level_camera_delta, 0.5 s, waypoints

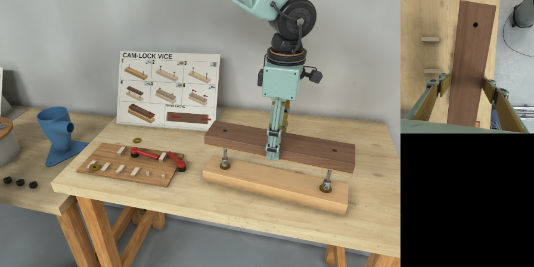R 192 503 710, 0 100 1, -38 1 -92, 89. Camera 1490, -2 55 84, 100 4 0

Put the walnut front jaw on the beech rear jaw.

R500507498499500501490
